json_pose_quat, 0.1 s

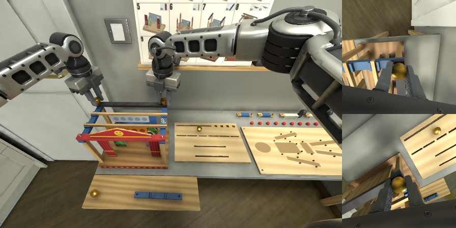R 517 -31 242, 0 0 -100, -44 -90 0, 26. L 554 236 241, 0 0 -100, 91 -42 0, 26. Base. Head -7 47. Camera 119 -10 592, 68 -8 -73, -12 -99 0
{"right": {"position": [0.517, -0.031, 0.242], "rotation": [0.001, -0.974, 0.228, 0.001], "gripper": 0.026}, "left": {"position": [0.554, 0.236, 0.241], "rotation": [0.001, 0.843, 0.538, -0.001], "gripper": 0.026}, "base": [0.000, 0.000, 0.000], "head": [-0.121, 0.821]}

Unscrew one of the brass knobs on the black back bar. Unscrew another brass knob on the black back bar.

{"right": {"rotation": [0.001, -1.000, -0.010, 0.001], "gripper": 0.016}, "left": {"position": [0.554, 0.237, 0.241], "rotation": [0.000, 0.691, 0.723, 0.000], "gripper": 0.016}}
